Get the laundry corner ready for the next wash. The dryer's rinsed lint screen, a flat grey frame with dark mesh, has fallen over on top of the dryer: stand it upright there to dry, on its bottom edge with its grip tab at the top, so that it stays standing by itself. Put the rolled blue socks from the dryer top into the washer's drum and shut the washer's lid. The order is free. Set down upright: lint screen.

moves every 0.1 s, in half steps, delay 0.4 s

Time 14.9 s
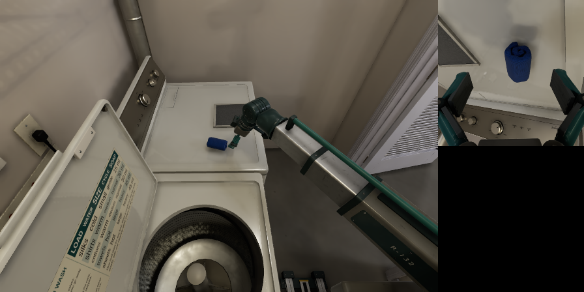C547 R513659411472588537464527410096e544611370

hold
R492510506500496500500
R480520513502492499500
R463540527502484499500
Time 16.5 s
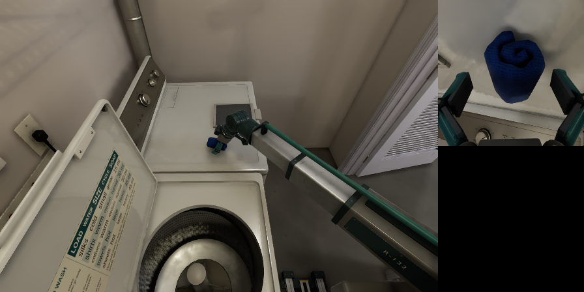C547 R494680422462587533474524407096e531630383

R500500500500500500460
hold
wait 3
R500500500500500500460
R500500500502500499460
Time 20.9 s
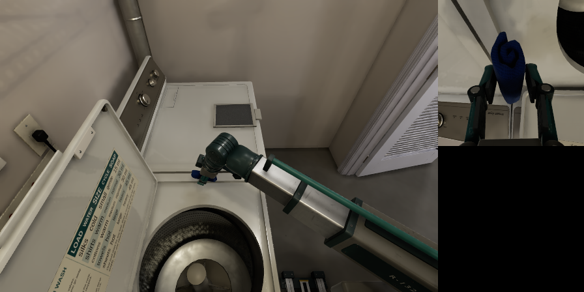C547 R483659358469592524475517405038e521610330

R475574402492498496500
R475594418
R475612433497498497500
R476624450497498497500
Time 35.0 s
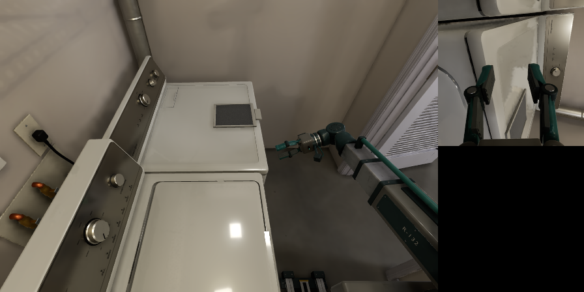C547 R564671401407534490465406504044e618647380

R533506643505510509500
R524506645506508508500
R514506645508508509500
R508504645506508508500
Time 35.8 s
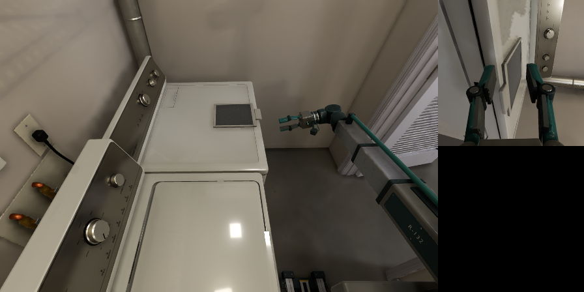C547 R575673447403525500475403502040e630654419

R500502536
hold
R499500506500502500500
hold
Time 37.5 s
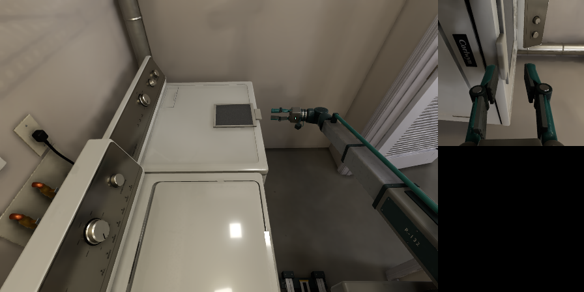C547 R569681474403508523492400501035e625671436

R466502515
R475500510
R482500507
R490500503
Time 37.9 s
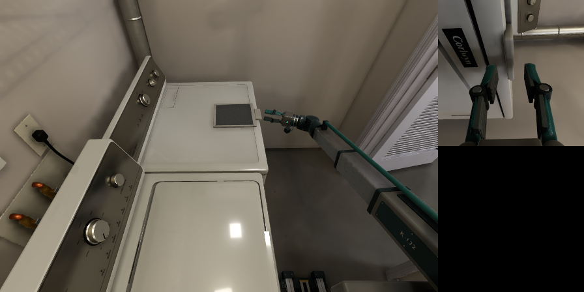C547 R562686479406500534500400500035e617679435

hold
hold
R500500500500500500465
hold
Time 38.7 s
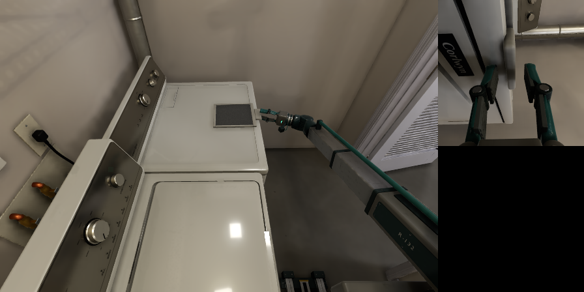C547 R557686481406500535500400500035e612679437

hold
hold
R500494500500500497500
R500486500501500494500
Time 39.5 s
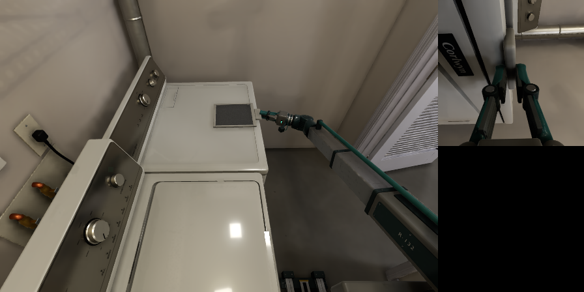C547 R557686481406500535500400500011e612679437

R492424499500500472500
R493438501501500479500
R494460499500500487500
hold
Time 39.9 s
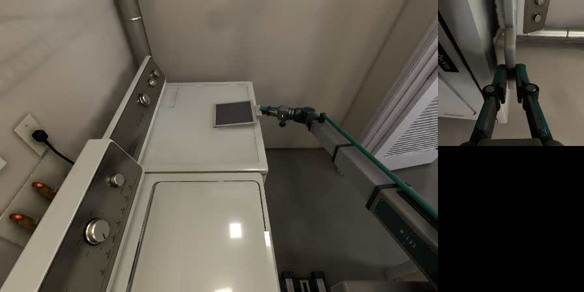C547 R556678481407512535487401500011e612668437

hold
R500496500
R500498500
hold
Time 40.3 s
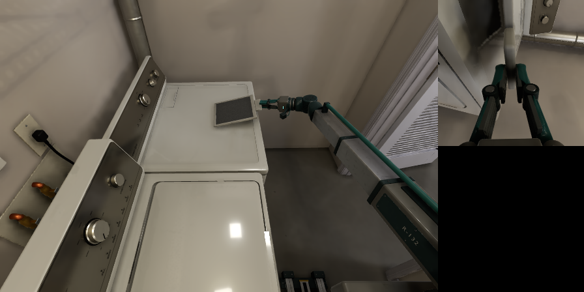C547 R555669481409524535475403500011e610652436

R500498500500500500500
R497490500499500496500
R493478501500500490500
R484454500501500482500
R476434499500500472500
R466414499500500464500
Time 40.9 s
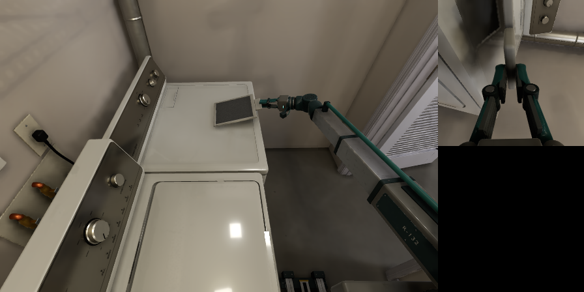C547 R555668481409524535474403500011e609651436

R459404500500500459500
R449402500501500456500
R442402501499500454500
R436406500499502454500
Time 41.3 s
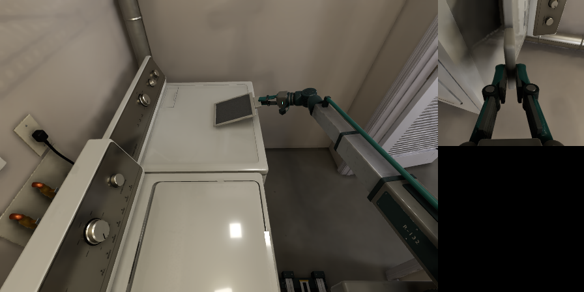C547 R553662481412532534466406500011e606642436

R430410499501502453500
R424416502501500453500
R419420501501500453500
R414428502499500454500
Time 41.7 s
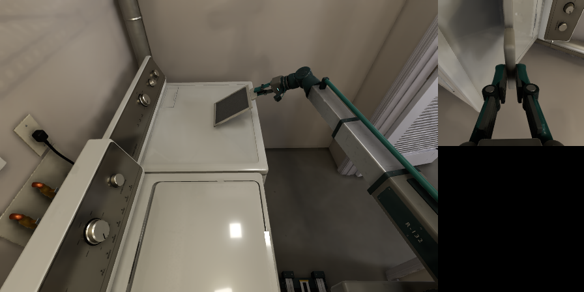C547 R546647481422553534444417500011e595618437

R410434500499500454500
R405442499501500453500
R402450499501500453500
R398456500501500453500
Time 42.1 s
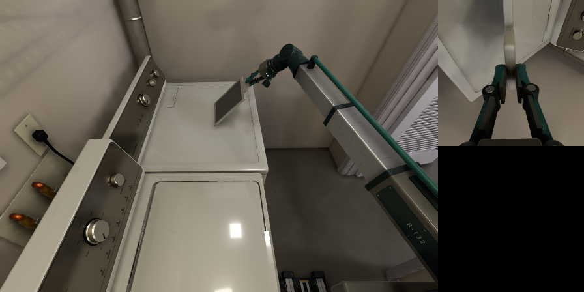C547 R534634481440572534424436500011e575597438

R395464500501500453500
R393472501499500454500
R396478501501500456500
R408486500500500462500
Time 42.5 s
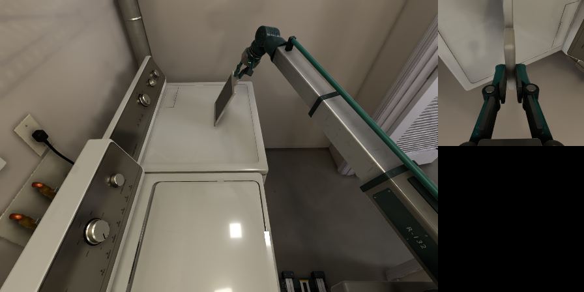C547 R519624481461585534409458500011e551581439

R423494500499500467500
R449502500500500477500
R469508499500500487500
R487512500
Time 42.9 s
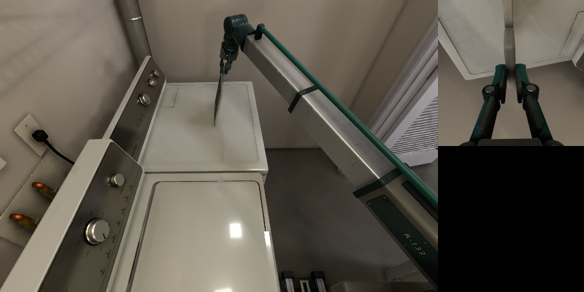C547 R502619481484593534401483500011e524572440

R494510499500500497500
R497508500
R500506500
hold
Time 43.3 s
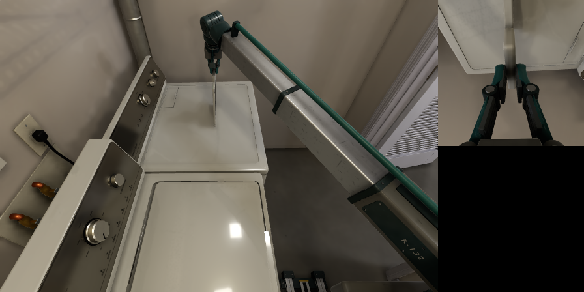C547 R492619481499594534400498500011e507571441

hold
hold
hold
R498502501
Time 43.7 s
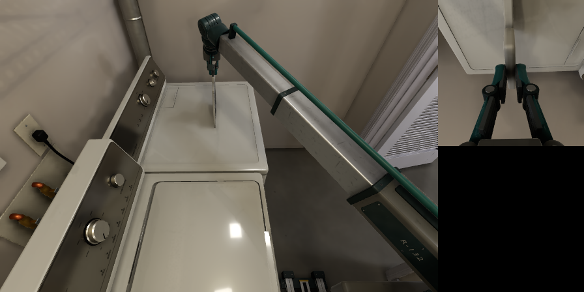C547 R492620481500594534400500501011e505573441

R496504501499500498513
hold
hold
R500500500500500500500
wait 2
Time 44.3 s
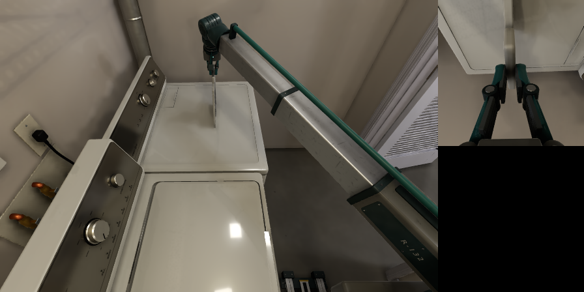C547 R492620481500594534400499500011e505573441

hold
hold
hold
hold
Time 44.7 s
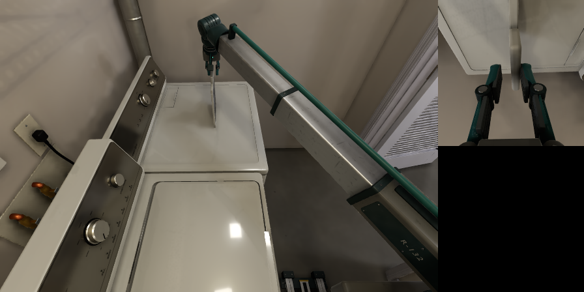C547 R491621481500594534400500500024e505573441

hold
hold
hold
hold
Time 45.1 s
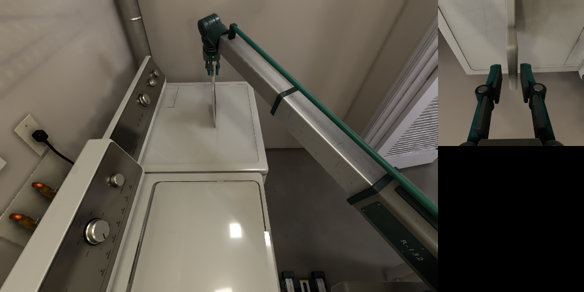C547 R491621481500594534400500500024e505573441

hold
hold
hold
hold
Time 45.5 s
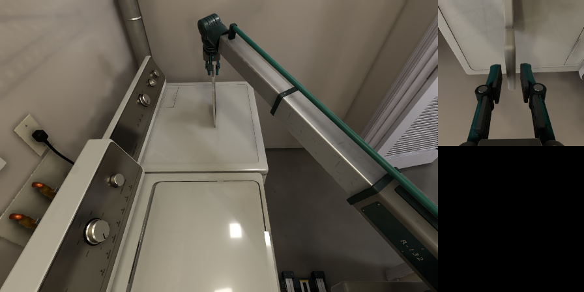C547 R491621481500594534400500500024e505573441

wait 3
R499494498500500500503
R499488496500500500524
R500474490
R502464483500500500540
R511454468500500500535
R518452452500500500538
R532452431
R542456415500500500525
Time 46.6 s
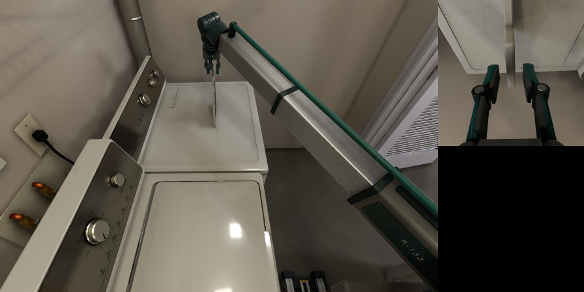C547 R491618480500594534400500500036e505572441

R549460407
R550466409500500500511
R539472428
R529480446
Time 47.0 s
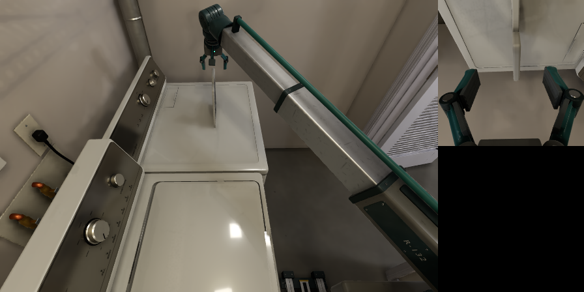C547 R494612474500594534400500500081e507565435

R516490469
hold
R502498496
hold
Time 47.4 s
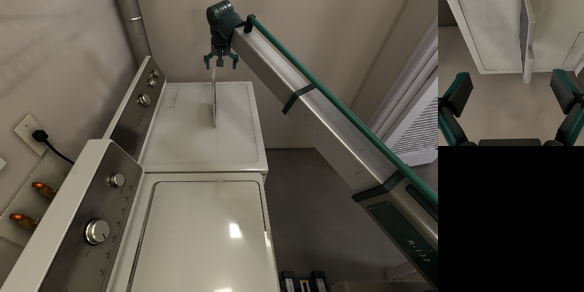C547 R502605458500594535400499500096e515560420

hold
hold
hold
hold
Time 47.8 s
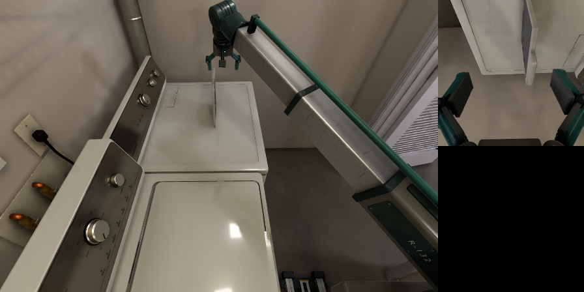C547 R503604456500594534400500500096e517559417

hold
hold
hold
hold
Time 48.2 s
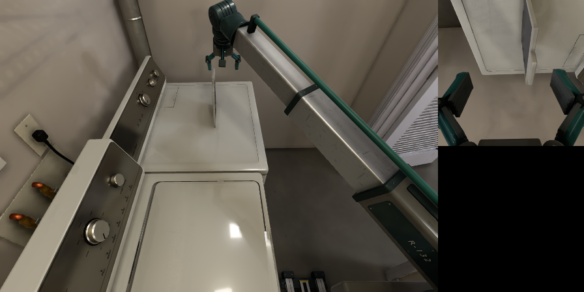C547 R503604456500594534400500500096e517559417

hold
hold
hold
hold
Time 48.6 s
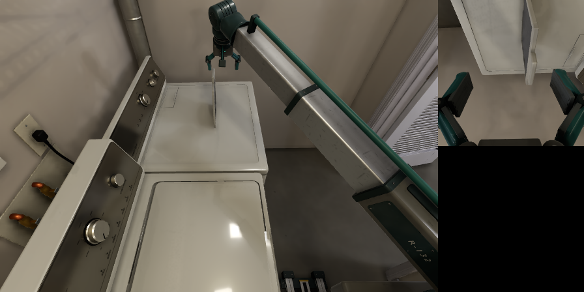C547 R503604456500594534400500500096e517559417

done
